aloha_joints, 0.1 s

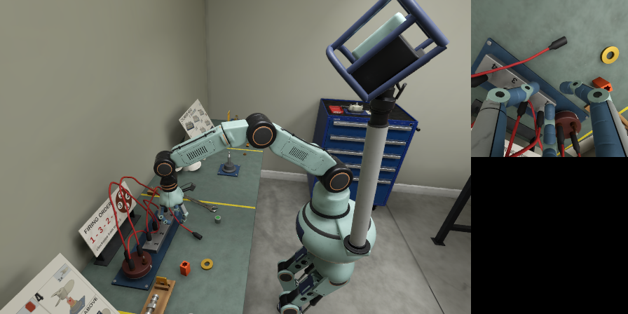R joints -14 44 63 -1 68 -83, 593 157 127, -5 1 -100, -13 99 1, 37, tips 0 -26 147, 23 13 146, -23 13 146. Torso joints 286. Base. Camera 310 907 857, 6 -86 -50, -100 -8 2
[-0.248, 0.776, 1.100, -0.011, 1.193, -1.454, 0.26, 0.000, -0.026, 0.147, 0.023, 0.013, 0.146, -0.023, 0.013, 0.146, 0.286, 0.000, 0.000, 0.000]

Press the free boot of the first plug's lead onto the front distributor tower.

[-0.195, 0.841, 1.008, 0.087, 1.341, -1.503, 0.26, 0.000, -0.027, 0.147, 0.023, 0.013, 0.147, -0.023, 0.013, 0.147, 0.286, 0.000, 0.000, 0.000]
